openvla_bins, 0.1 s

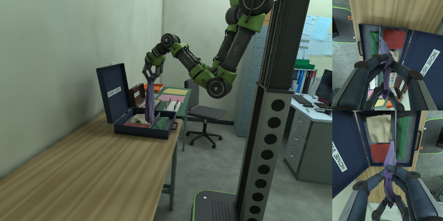R -74 -208 1261, -22 95 21, 97 24 -9, 0, tips 0 -6 145, 12 4 146, -12 6 148. L -90 -174 1168, -18 88 44, -97 -24 9, 0, tips 0 7 145, 12 -6 147, -12 -5 146. Base. Camera 1356, 5 -95 -31

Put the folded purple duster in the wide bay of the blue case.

125 132 129 128 128 127 1 128 128 128 128 128 128 128 128 128 125 132 130 127 129 126 0 128 128 128 128 128 128 128 128 128 128 128 128
